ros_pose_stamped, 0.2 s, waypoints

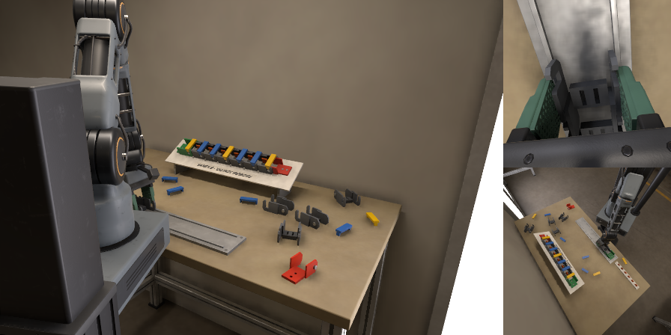R 352 49 37, -8 -19 -98, -93 37 0, 55. Base. Camera -558 -397 489, 94 13 -33, 15 -99 3
pose: {position: {x: 0.3518, y: 0.0488, z: 0.0369}, orientation: {x: 0.560, y: -0.822, z: 0.059, w: 0.086}}
gripper: {position: 0.0551}
base: {forward: 0.0000, left: 0.0000, turn_left: 0.000}

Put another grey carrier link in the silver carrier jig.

pose: {position: {x: 0.3519, y: 0.0489, z: 0.0358}, orientation: {x: 0.559, y: -0.822, z: 0.058, w: 0.086}}
gripper: {position: 0.0701}
